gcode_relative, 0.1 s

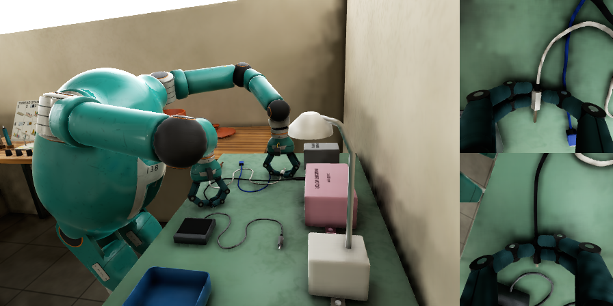R 311 -33 0, 0 0 -100, 82 58 0, 3, tips 0 -10 127, 12 9 130, -12 11 131. L 504 192 -1, 1 0 -100, -100 10 -1, 12, tips 0 16 129, 12 -14 131, -12 -14 131. Base. Camera 608 -782 434, -27 91 -32, 96 25 -9

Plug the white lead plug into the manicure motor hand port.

T1 G91 G1 X0.0 Y0.0 Z0.0 A0.0 B0.0 C0.0 S0.0
T2 G91 G1 X-0.1 Y0.0 Z-0.4 A0.0 B0.0 C0.0 S7.1
T2 M100 (thumb) 0.0 1.2 0.0
T2 M100 (index) 0.0 1.3 0.0
